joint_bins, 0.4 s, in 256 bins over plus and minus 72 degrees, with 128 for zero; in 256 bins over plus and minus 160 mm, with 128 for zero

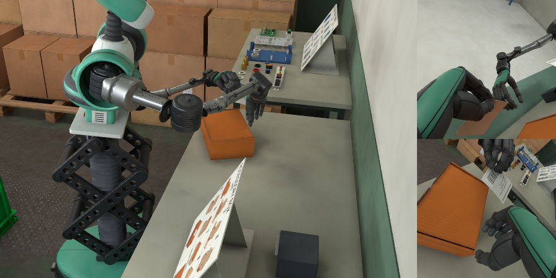R joints 86 32 -80 79 106 -67 -46, 538 -40 159, -2 -2 -100, 4 100 -2, 35, tips 15 22 124, 21 72 125, 4 72 125, -12 74 121, -27 75 109. L joints 8 12 11 104 112 -70 -74, 476 133 198, 37 -85 -38, -19 33 -93, 0, tips 15 -42 124, 20 -53 125, 4 -53 125, -12 -49 121, -28 -51 110. Torso joints 248. Base. Camera 319 -1659 993, 3 87 -49, 100 -3 2

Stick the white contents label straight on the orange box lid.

128 127 128 127 128 128 128 95 128 128 128 128 128 128 128 128 128 128 128 128 128 128 128 121 129 115 132 134 127 120 0 128 128 128 128 128 128 128 128 128 128 128 128 128 128 128 128 128 128 128
